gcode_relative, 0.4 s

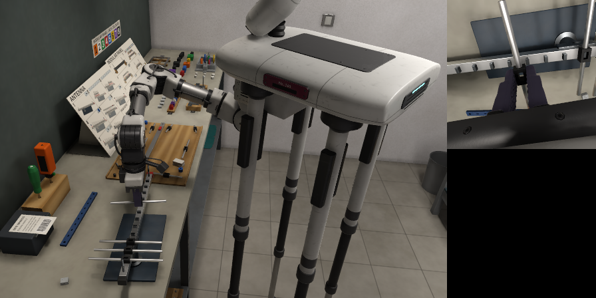R 293 460 163, 0 0 -100, -74 67 0, 15. Base. Camera -476 970 917, 55 -64 -53, -74 -67 4

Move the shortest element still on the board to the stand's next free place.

G91 G1 X-38.6 Y51.0 Z-25.0 A-0.1 B-0.4 C-4.0 S0.0
